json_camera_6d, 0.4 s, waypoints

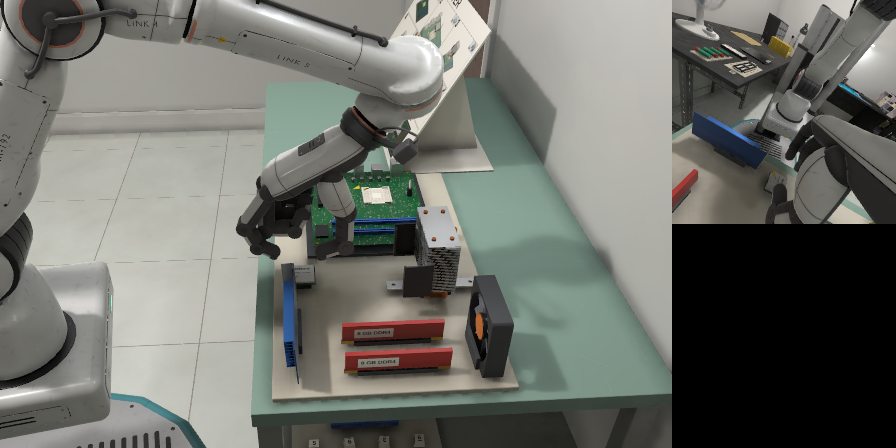R -54 49 942, -5 88 48, -100 -2 -8, 28, tips 23 32 154, 23 101 156, 9 62 106, -14 57 94, -30 55 85. Base. Camera 644, 0 -81 -58
{"arm": {"position": [-0.054, 0.049, 0.942], "rotation": [0.060, 0.478, -0.876, -0.997, -0.017, -0.078], "gripper": 0.028, "thumb": [0.023, 0.032, 0.154], "index": [0.023, 0.101, 0.156], "middle": [0.009, 0.062, 0.106], "ring": [-0.014, 0.057, 0.094], "little": [-0.030, 0.055, 0.085]}, "base": [0.000, 0.000, 0.000]}

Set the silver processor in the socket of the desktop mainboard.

{"arm": {"position": [-0.050, 0.077, 0.962], "rotation": [0.061, 0.479, -0.876, -0.997, -0.016, -0.078], "gripper": 0.028, "thumb": [0.024, 0.032, 0.154], "index": [0.023, 0.101, 0.156], "middle": [0.009, 0.062, 0.106], "ring": [-0.014, 0.057, 0.094], "little": [-0.030, 0.055, 0.085]}, "base": [0.000, 0.000, 0.000]}
